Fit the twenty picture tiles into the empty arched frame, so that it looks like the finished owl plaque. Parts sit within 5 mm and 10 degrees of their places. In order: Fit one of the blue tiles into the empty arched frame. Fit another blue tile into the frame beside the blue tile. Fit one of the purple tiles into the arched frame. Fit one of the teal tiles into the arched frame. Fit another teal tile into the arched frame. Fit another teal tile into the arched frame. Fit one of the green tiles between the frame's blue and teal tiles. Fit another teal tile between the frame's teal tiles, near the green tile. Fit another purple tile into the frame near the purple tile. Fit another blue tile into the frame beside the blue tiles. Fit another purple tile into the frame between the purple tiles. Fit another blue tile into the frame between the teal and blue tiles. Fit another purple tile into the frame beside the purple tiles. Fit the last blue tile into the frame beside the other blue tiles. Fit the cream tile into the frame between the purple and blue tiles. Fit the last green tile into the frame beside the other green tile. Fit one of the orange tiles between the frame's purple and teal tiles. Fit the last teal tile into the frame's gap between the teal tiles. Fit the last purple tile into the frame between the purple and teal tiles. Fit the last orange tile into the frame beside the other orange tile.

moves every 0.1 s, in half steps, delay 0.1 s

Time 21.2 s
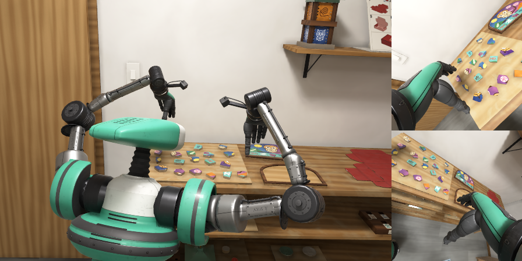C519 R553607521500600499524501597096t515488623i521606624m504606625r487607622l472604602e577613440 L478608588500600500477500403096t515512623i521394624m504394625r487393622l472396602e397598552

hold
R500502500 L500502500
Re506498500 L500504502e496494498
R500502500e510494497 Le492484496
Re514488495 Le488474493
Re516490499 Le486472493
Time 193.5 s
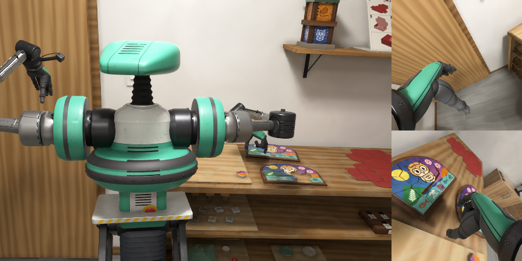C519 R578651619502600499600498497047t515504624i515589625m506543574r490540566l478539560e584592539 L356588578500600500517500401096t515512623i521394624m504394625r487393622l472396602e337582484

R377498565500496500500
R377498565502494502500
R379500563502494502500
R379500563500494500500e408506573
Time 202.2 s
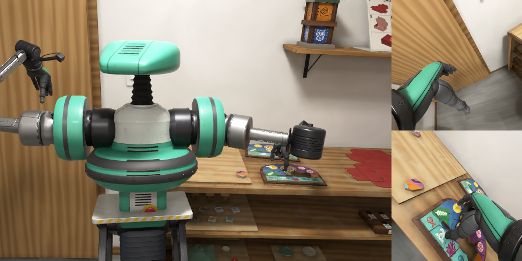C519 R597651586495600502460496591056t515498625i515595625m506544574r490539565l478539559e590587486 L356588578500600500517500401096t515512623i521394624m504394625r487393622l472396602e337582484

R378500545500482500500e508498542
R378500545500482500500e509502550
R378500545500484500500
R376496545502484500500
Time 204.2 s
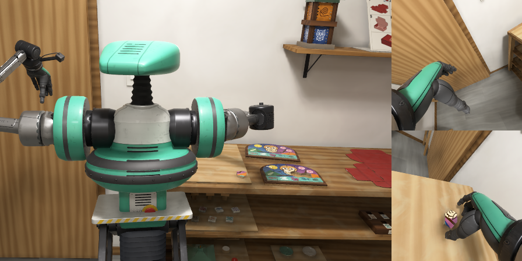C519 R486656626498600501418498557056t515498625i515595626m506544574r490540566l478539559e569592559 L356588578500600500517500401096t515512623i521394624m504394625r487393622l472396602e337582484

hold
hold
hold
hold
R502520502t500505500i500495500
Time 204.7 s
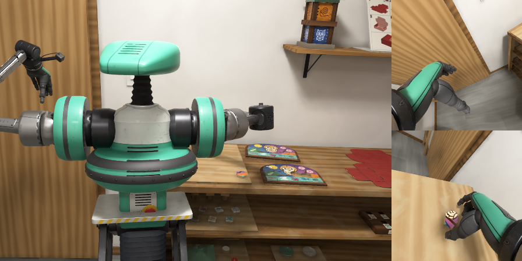C519 R486657626498600502418498557056t515498625i515595626m506544574r490540566l478539559e569592559 L356588578500600500517500401096t515512623i521394624m504394625r487393622l472396602e337582484

R504536504t500511500i500489500
R504532502t500511500i500489500
R502512500t500511500i500489500
R500502500500502500500t500510500i500489500
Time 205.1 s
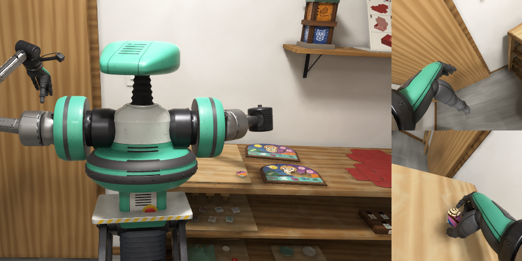C519 R486662627498600501418498557040t515509625i515584626m506544574r490540566l478539559e569594559 L356588578500600500517500401096t515512623i521394624m504394625r487393622l472396602e337582484

Rt500510500i500490500
Rt500503500i500499500
R500498500t500501499i501496499m500500499
R500484500t500506499i501491499m500500497r500500497l501500497
R502468500
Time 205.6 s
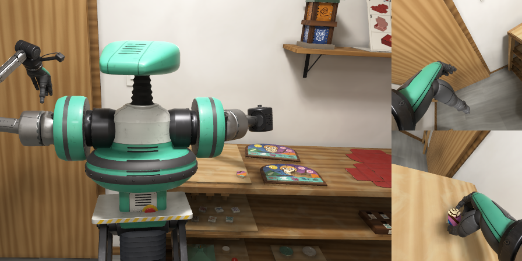C519 R486662627498600501419498558033t515514625i515579626m506544574r490540566l478539559e568594559 L356587578500600500517500401096t515512623i521394624m504394625r487393622l472396602e337582484

R514450495t501510499i501491499m500500497r500500497
R529444490500502500500i501491499m500500497r500500497l501500498
R565458480500508500500m500500497l501501498
R598480470500512500500m500500497r500500497l500500498
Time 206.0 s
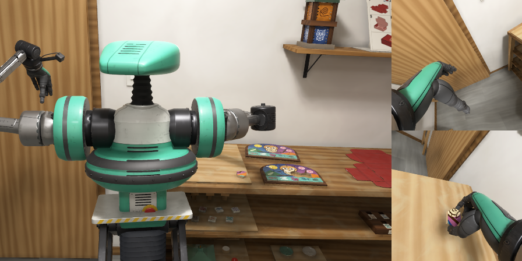C519 R489654626498600502419498559032t515514624i515577626m506544570r490540562l479539556e572592556 L356588578500600500517500401096t515512623i521394624m504394625r487393622l472396602e337582484

R622494463498512500500m500500497r500500497l500500498
R628498461498512500500
R628500461498514500500m500500497r500501497l500501498
R628500463500514498500
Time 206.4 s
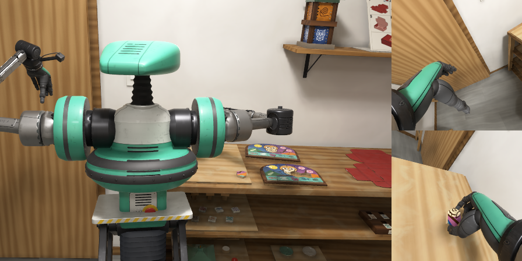C519 R512651619498600502424498565032t515514624i515577626m506544566r490540559l479540554e584590540 L356587578500600500517500401096t515512623i521394624m504394625r487393622l472396602e337582484

R628500463500514498500
R628500461498514500500m500501498r499501499l500501499
R628500461498514500500e517490415
R628500461498514500500e512496421
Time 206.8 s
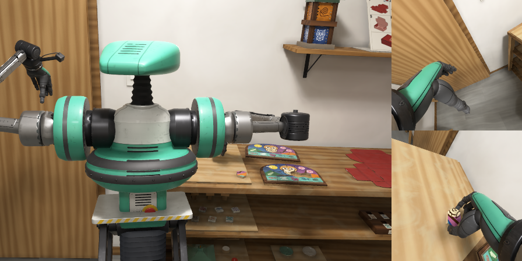C519 R538651611499600502431498573032t515514624i515577626m506544564r490541557l478541552e591587520 L356588578500600500517500401096t515512623i521394624m504394625r487393622l472396602e337582484

R628500461500514500500r500502499l500501499e506500424
R628496463500514500500
R628502461498514498500
R628500461498514498500
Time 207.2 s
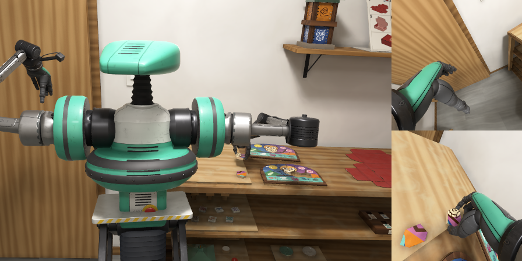C519 R564651603498600502439497579032t515514624i515577626m506545563r490543556l478542551e593586504 L356587578500600500517500401096t515512623i521394624m504394625r487393622l472396602e337582484

R628500463500514500500
R630500463500514500500
R628504461500514498500e497508478
R626508461498514498500e497510488
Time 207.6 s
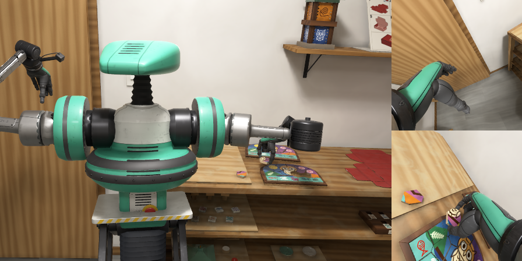C519 R591651596498600502447497585032t515514624i515577626m506545563r490543556l478542551e592586496 L356588578500600500517500401096t515512623i521394624m504394625r487393622l472396602e337582484

R618514463498514500500e500514502
R604518468500512500500
R575520478500508498500
R549518485500506498500
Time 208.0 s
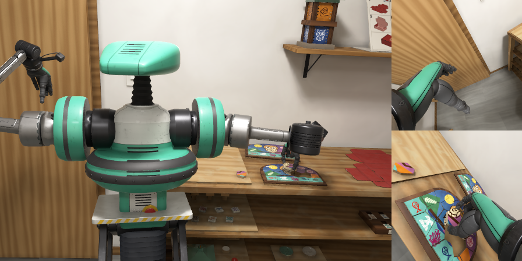C519 R615654588498600502455497589032t515514624i515577626m506545563r490543556l478542551e592589495 L356587578500600500517500401096t515512623i521394624m504394625r487393622l472396602e337583484

R524512493
R508508498
hold
hold
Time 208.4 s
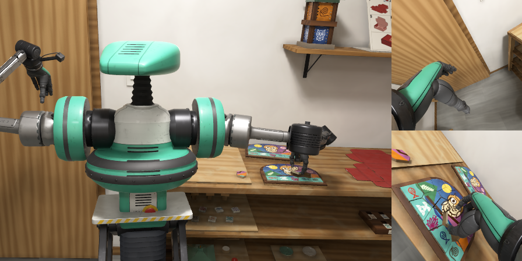C519 R621657586499600502458497591032t515514624i515577626m506545563r490543556l478542551e592589497 L356587578500600500517500401096t515512623i521394624m504394625r487393622l472396602e337583484

R500500500
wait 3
R498504500
R498508500500500498500
R498510500
